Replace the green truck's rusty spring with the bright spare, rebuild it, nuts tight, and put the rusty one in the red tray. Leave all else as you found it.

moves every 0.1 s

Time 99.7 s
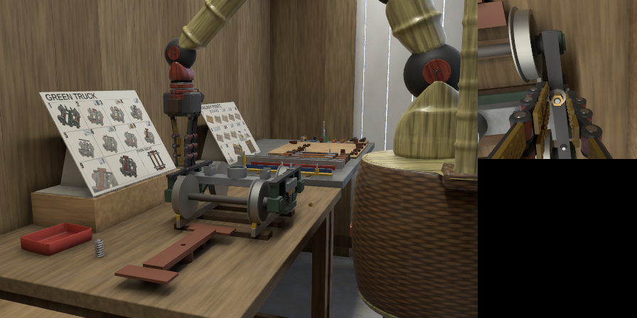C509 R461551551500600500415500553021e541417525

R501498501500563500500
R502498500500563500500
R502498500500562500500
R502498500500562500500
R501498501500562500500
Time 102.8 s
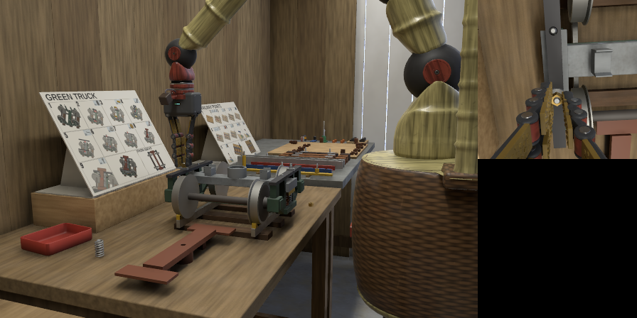C509 R461551551500600500596500472011e541417525

R500498500500438500500
R500498500500438500500
R500498500500438500500
R500498500500437500500
R501498500500437500500
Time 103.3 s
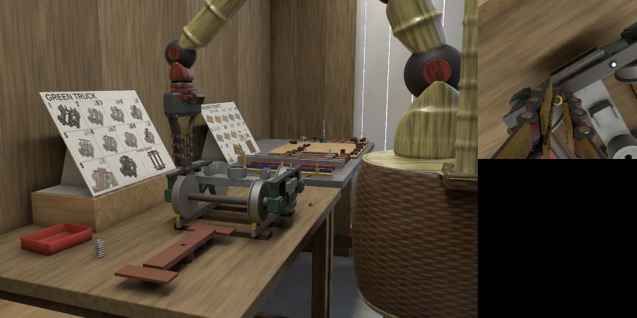C509 R461551551500600500569500572010e541417525

R501498500500438500500
R501498500500438500500
R501498500500437500500
R501498500500437500500
R501497500500438500500
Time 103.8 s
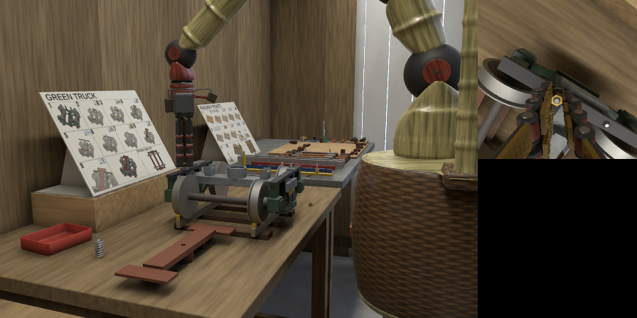C509 R461551551500600500468500595010e541417525

R501497500500438500500
R501497500500438500500
R501497500500438500500
R501497500500437500500
R501497500500437500500
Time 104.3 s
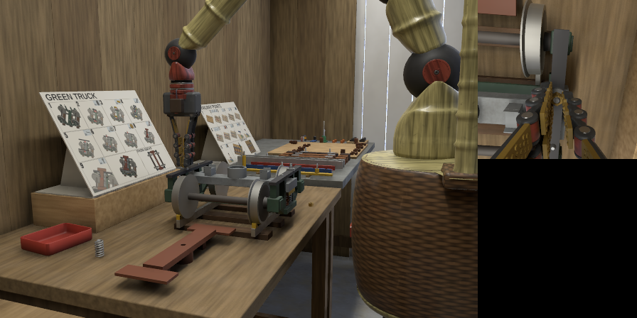C509 R461551551500600500401500515010e541417525

R502497500500438500500
R502497500500438500500
R502497500500437500500
R502497500500441500515
R501497500500462500510
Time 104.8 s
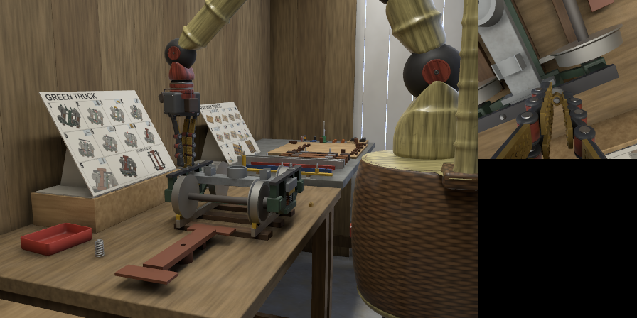C509 R461551551500600500440500420010e541417525

hold
R501498501500497500500
R501498501
hold
R502499501500505500500
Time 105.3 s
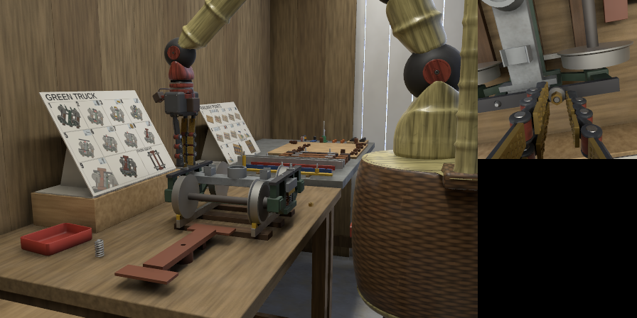C509 R461550551500600500451500413021e541417525

R502499500500525500500
R502498500500547501500
R501498500500559501500
R502498501500562500500
R501499501499562500500
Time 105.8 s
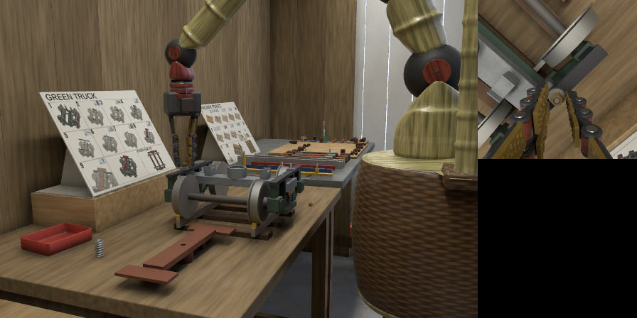C509 R461551551500600500405500469021e541417525

R501499501499563500500
R501498501500563500500
R502498500500562500500
R502498500500562500500
R502498500500562500500
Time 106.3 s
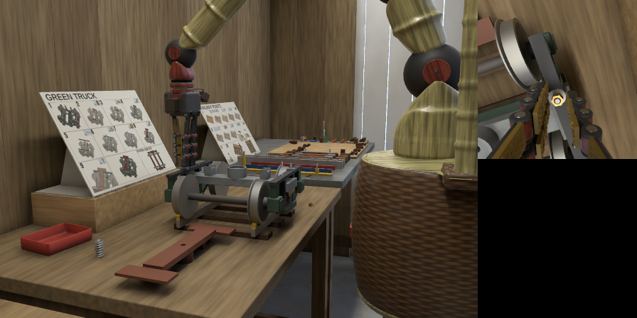C509 R461551551500600500429500570021e541417525

R501498501500562500500
R501498501500562500500
R501499501500563500500
R501498500500563500500
R502498500499562500500
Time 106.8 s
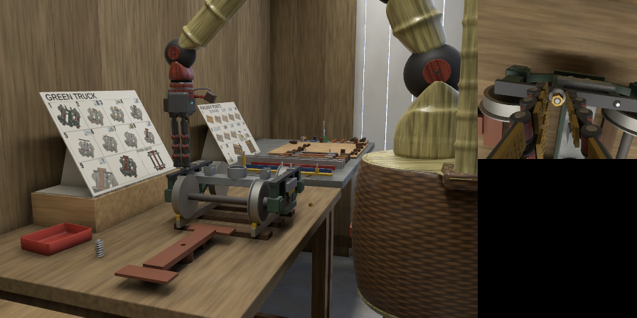C509 R461551551500600500530500595021e541417525

R502498500499562500500
R502499501500563500500
R501499501500563500500
R501498500500562500500
R501498500500562500500
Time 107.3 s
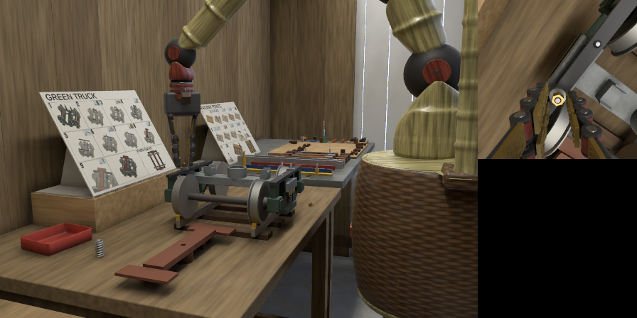C509 R461551551500600500598500517021e541417525

R501498500500562500500
R502498501500562500500
R502498501500562500500
R502498501500559500486
R501499500500539501500
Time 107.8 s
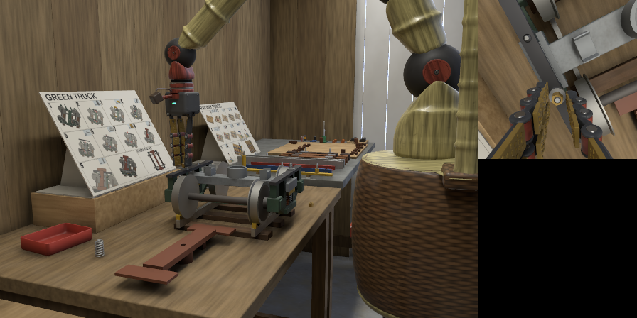C509 R461550551500600500562499422021e541417526

hold
hold
R501498501500500500500
hold
hold
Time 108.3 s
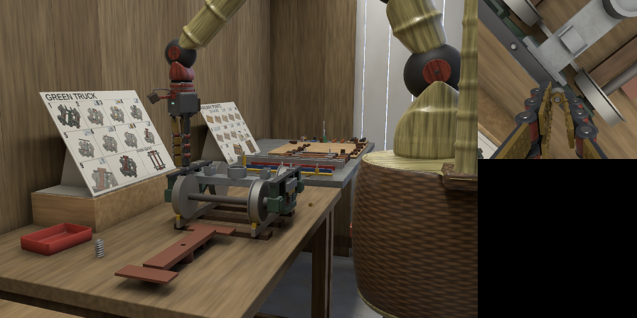C509 R461551551500600500551500414012e541417525

hold
hold
hold
hold
hold
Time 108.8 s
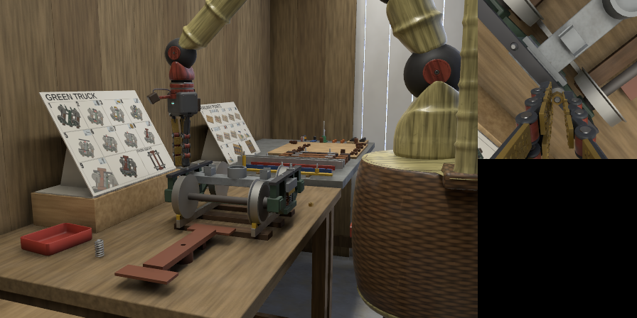C509 R461551551500600500551500414012e541417526

R502498500500476500500
R502498500500451500500
R502498501500438500500
R501498501500438500500
R501498501500438500500
